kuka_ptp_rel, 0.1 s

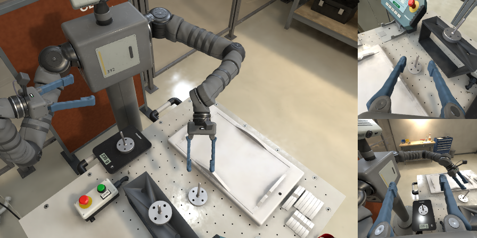R joints 52 40 11 114 -90 126 -63, 343 -223 1318, -12 95 -29, 99 15 9, 124. L joints 81 34 -77 102 -143 67 20, 673 21 1066, 63 -45 -63, -58 -82 0, 64. Camera 998 -283 1937, -50 33 -80, 55 83 0

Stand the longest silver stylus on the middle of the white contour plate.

R: PTP_REL {A1 -0.02, A2 0.02, A3 -0.01, A4 -0.04, A5 -0.01, A6 0.01, A7 -0.06}
L: PTP_REL {A1 -0.79, A2 -0.70, A3 -0.19, A4 -1.07, A5 -0.49, A6 -0.84, A7 0.05}
